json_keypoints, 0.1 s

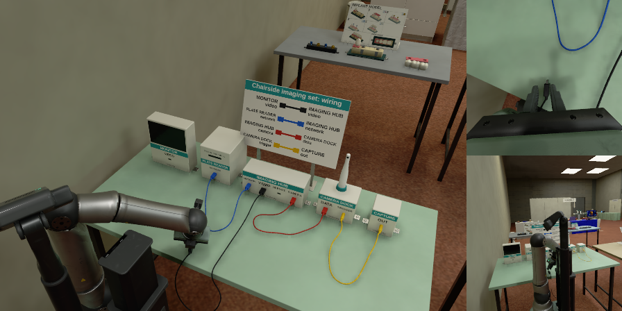R -101 -299 55, 33 -33 -88, -89 -43 -17, 22. Base. Camera -628 433 1071, 36 -72 -59, -90 -44 0
{"arm": {"points": [-140.2, -258.8, 160.9, -82.5, -289.9, 58.3, -119.5, -307.7, 51.3]}, "base": [0.0, 0.0, 0.000]}

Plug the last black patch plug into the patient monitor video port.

{"arm": {"points": [-160.6, -260.1, 149.6, -89.7, -290.3, 55.3, -126.5, -304.3, 41.3]}}
